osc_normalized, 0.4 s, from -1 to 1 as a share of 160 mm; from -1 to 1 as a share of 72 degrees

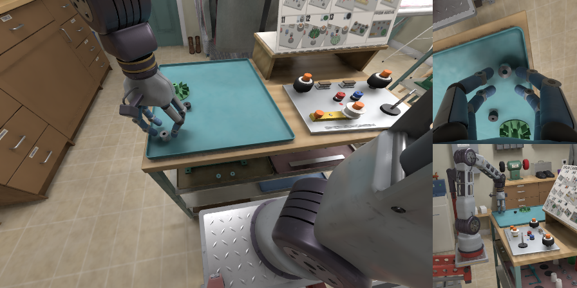R 596 271 31, -1 0 -100, 25 97 -1, 36, tips 19 -26 146, 18 26 147, -18 26 147, -18 -25 146. Base. Camera 318 179 317, 57 -9 -81, -16 -99 0

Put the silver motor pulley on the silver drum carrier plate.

[0.000, -0.003, -0.011, 0.000, 0.000, 0.000, 0.48, 0.000, 0.015, -0.001, 0.000, -0.018, 0.000, 0.000, -0.024, 0.004, 0.000, 0.014, 0.000, 0.000, 0.000, 0.000]
